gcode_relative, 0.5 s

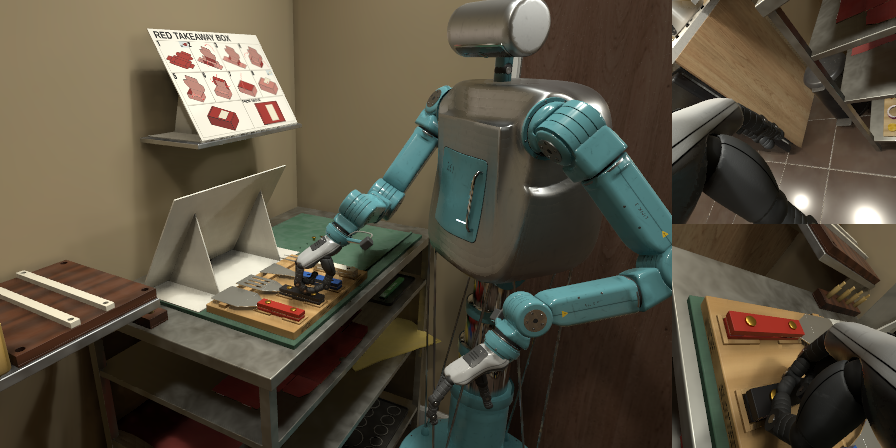R 479 4 913, 1 0 -100, 100 -8 1, 0, tips 18 40 107, 19 52 108, 7 43 74. L 270 330 804, 0 0 -100, -100 0 0, 96, tips 15 12 123, 21 -106 124, 4 -106 125. Base. Camera 699 999 1432, -25 -91 -32, -96 26 0

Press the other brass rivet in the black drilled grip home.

T1 G91 G1 X-0.2 Y0.3 Z-7.0 A0.1 B0.3 C-0.1 S0.4
T1 M100 (thumb) 1.6 10.5 -9.0
T1 M100 (index) 1.8 -11.4 -8.5
T1 M100 (middle) 0.1 0.3 -5.1
